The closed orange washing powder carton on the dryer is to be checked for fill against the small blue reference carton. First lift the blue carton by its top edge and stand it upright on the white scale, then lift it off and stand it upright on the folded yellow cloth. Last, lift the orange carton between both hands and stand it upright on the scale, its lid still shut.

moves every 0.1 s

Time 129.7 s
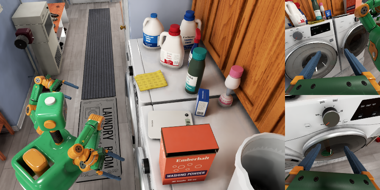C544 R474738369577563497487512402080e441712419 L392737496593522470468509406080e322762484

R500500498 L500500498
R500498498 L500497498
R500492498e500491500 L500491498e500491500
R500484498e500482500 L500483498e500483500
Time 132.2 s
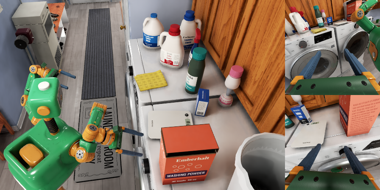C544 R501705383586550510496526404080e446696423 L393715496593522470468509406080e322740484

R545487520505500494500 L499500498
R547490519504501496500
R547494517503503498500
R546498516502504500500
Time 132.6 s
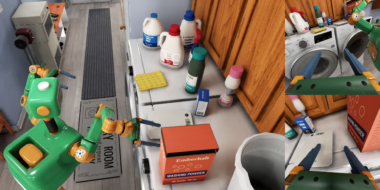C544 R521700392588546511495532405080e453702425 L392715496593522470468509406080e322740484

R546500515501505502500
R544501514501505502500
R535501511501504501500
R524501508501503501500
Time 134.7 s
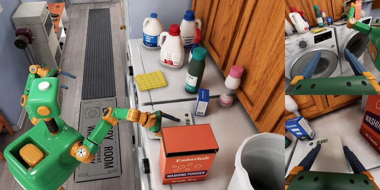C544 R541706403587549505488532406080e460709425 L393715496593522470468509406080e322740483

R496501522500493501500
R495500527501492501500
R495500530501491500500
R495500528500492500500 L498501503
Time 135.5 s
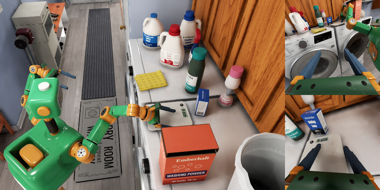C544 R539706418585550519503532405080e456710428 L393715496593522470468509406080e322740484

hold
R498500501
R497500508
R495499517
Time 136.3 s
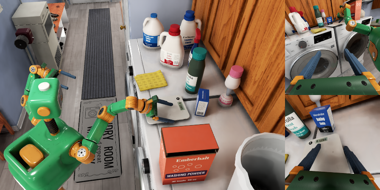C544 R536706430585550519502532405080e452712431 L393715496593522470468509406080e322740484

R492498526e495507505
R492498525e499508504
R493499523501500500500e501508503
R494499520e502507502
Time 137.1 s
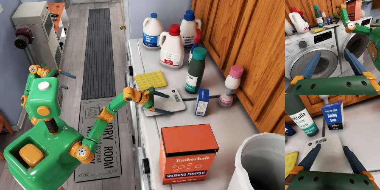C544 R533705443585550519502532405080e451716433 L393715496593522470468509406080e322740483

hold
R506496494500498499500
R514493489498495498500
R527495486496490497500
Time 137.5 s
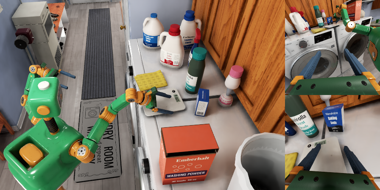C544 R538704441584549522508530405080e454714432 L392715497593522470468509406080e322740483

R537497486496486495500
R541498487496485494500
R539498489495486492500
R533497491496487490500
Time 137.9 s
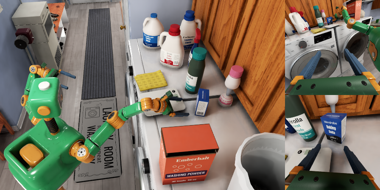C544 R555703436582544537531521407080e465710420 L393715496593522470468509406080e322740483

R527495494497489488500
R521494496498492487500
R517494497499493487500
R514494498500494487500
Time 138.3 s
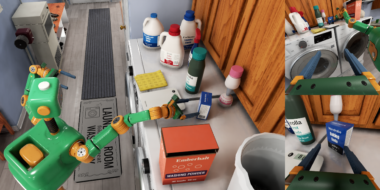C544 R564701435583530547546512412080e471711413 L393715496593522470468509406080e322740483

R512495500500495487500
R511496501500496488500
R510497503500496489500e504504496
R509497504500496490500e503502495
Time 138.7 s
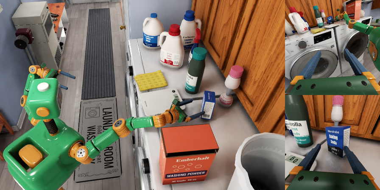C544 R568699434584515552552504415080e474714411 L393715495593522470468510406080e322740484

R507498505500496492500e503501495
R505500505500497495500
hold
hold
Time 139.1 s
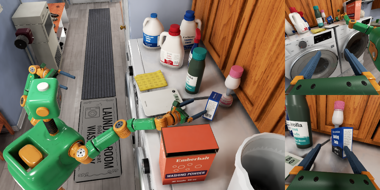C544 R570698434584509554554500416080e475714410 L392715495593522470468509406080e322740484

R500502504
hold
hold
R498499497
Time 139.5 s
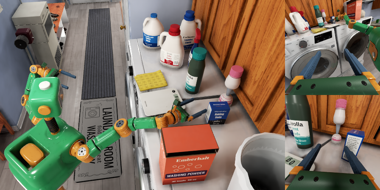C544 R570698436583510555555500416080e475714410 L393715497593522470468509406080e322740483

hold
R494499496500501500500
R489500494500504500500e489499517
R491500492500507500500e487497518
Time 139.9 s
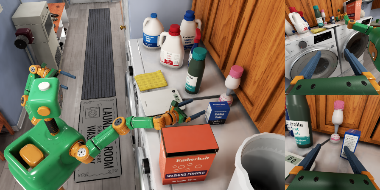C544 R568698434585509551551500414080e472714414 L393715496593522470468509406080e322740483

R497500490500510500500
R503499486500511500500
R506498484500511500500
R507498483500512500500
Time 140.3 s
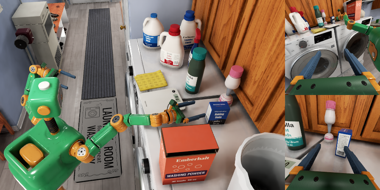C544 R569697429593509537537500407080e470714418 L393715496593522470468509406080e322740483

R506499483500512500500
R505499484500512499500
R505498485500511499500
R507498488500509499500
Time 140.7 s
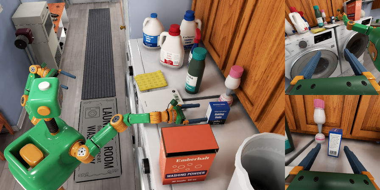C544 R572697422597509521521500402080e469715419 L393715496593522470468509406080e322740483

R510499492500507499500
R513500496500504499500
R513501499
R512501500500500499500
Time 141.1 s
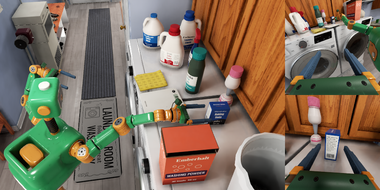C544 R578697422598508515515500401080e473715414 L393715496593522470468509406080e322740483

R511501500
R507501500
hold
R499500499
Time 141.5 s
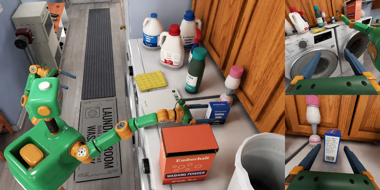C544 R581698422598508515515500401080e476714408 L393715496593522470468509406080e322740483

hold
hold
hold
hold
R498500498501500499496
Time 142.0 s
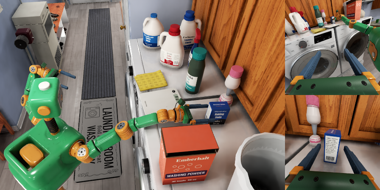C544 R581698422599508515516500401080e476714407 L393715496593522470468509406080e322740483

hold
R498500499500500500496
hold
R498500498500500500496
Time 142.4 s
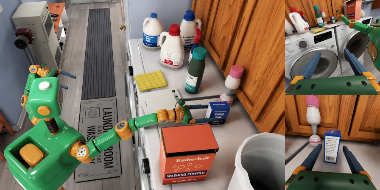C544 R581697422599507515515500401069e476715408 L393715496593522470468509406080e322740483

hold
R498501499500500500496
hold
R498500498500500500496
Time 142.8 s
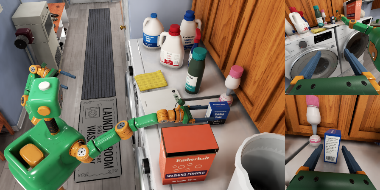C544 R581698422599507515515500401061e476715408 L393715496593522470468509406080e322740483

hold
R498500498500500500496
hold
R498500498500500500496
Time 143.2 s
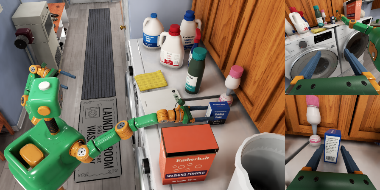C544 R581698422599507516516500401053e476715408 L393715496593522470468509406080e322740483

hold
R498500498500500500496
hold
R498500498500500500496
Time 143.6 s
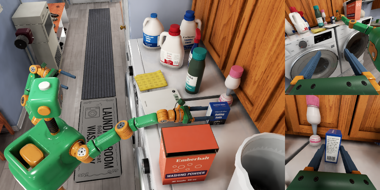C544 R581698422598508516516500401050e476715408 L393715496593522470468509406080e322740483

hold
R498500498500500499496
R498500498500500499505
hold
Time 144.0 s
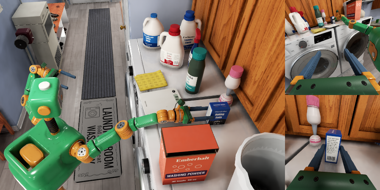C544 R581698422598507516516500401049e476715408 L393715496593522470468509406080e322740483

hold
hold
R491500496500500500500
R483501494500499501500
R478501494
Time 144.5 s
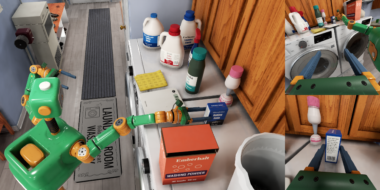C544 R578697421598507517517500401049e473715414 L393715496593522470468509406080e322740483

R477502494500498500500
R478502494
R480502494500498500500
R481502494
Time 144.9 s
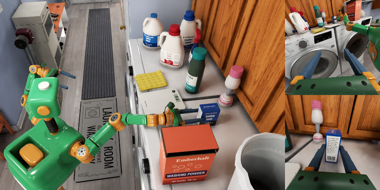C544 R568697419598506520520501402049e467716422 L393715496593522470468509406080e322740483

R481502494499498501500
R481502494499498501500
R483502495
R490502496500499500500
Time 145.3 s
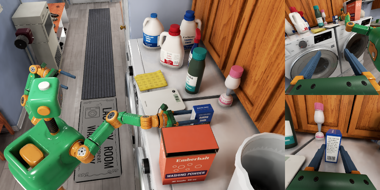C544 R561697417597507522522500402049e463716426 L393715496593522470468509406080e322740483

R497502498
hold
hold
R500500498500500500500
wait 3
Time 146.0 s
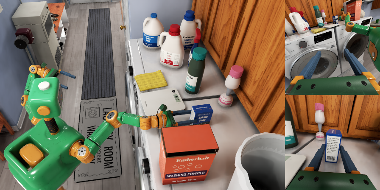C544 R561697417597506523523500403049e463716426 L393715496593522470468509406080e322740483

R500500498500500500525
hold
hold
hold
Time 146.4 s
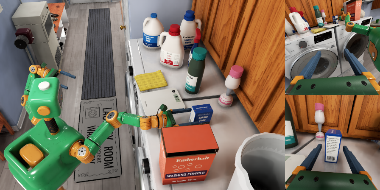C544 R561697417597506523523500403074e463716426 L393715496593522470468509406080e322740483

R500500499
R506498500500501502500
R513494501499503503500
R519489502499504503500
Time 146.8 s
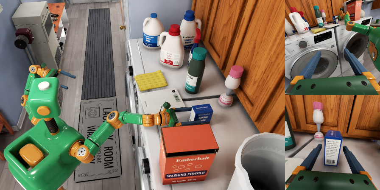C544 R565695418598510520520500402074e464715424 L393715496593522470468509406080e322740483

R522487503499504503500
R521487502499504503500
R518488502500503502500
R511492501500502501500
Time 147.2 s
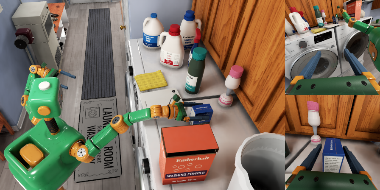C544 R574691419598515514514500401074e471710413 L393715496593522470468509406080e322740483

hold
hold
hold
hold
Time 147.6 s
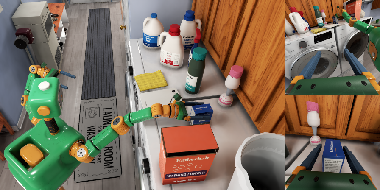C544 R574690419598515514514499401074e472709410 L393715496593522470468509406080e322740483

hold
R498500498
hold
hold
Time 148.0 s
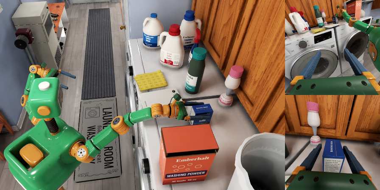C544 R574690419598515514514500401074e472709411 L393715496593522470468509406080e322740483

R498500499500500500496
hold
R498500498500500500496
hold
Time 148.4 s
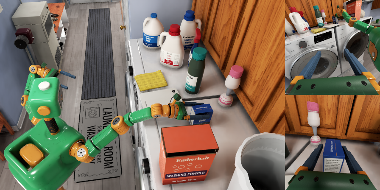C544 R574690419598515514514499401067e472709411 L393715496593522470468509406080e322740483

R499500499501500500496
R499500499
R499500498500500500496
hold
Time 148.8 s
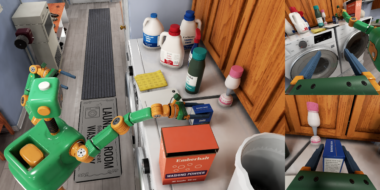C544 R574690419598515514514500401059e472709411 L393715496593522470468509406080e322740483

R498501498500500500496
hold
R499500499500500500496
hold
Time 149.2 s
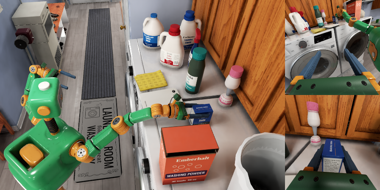C544 R574690419598515514514500401051e472709411 L393715496593522470468509406080e322740483

R499500499500500500496
hold
R498500499500500499496
hold
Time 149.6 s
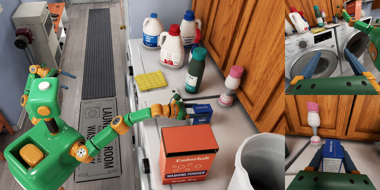C544 R573690419598515514514500401049e472709411 L393715496593522470468509406080e322740483

R499501499500500500496
R499501499
hold
R499500499500500500505
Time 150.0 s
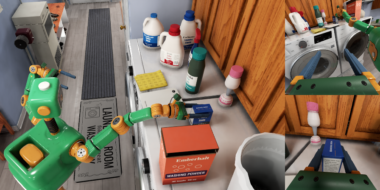C544 R574690419598515514514500401049e472709411 L393715496593522470468509406080e322740483

hold
hold
R495494498
R491487498
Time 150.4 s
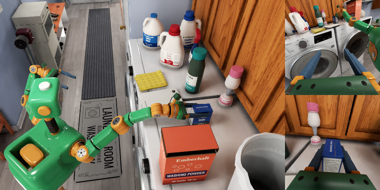C544 R573689419598516514514500401049e471708411 L393715496593522470468509406080e322740483

R486480497500500499500
R483476496
R484478497
R487483498
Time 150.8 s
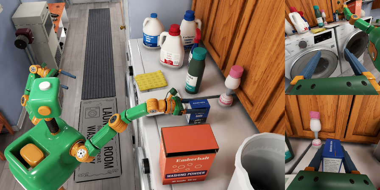C544 R568681418598515514514500401049e469704410 L393715496593522470468509406080e322740483

R493491499
hold
hold
hold
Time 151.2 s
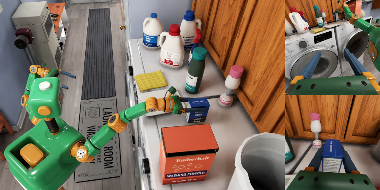C544 R568680418598515514514500401049e468703409 L393715496593522470468509406080e322740483

hold
hold
R494498498
R494497498
